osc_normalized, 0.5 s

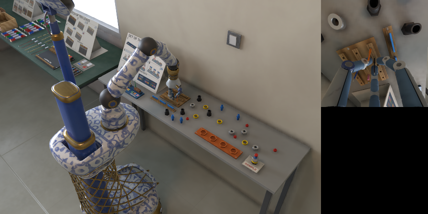R 509 -42 836, 0 0 -100, -63 77 0, 13, tips 0 -14 146, 12 7 146, -12 7 146. Base. Camera -623 -1099 2099, 52 55 -66, 70 -72 -4

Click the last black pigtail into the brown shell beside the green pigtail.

[0.000, 0.000, 0.000, 0.000, 0.000, 0.000, 0.97, 0.000, 0.036, 0.000, -0.033, -0.017, 0.001, 0.032, -0.023, 0.001, 0.000, 0.000, 0.000]
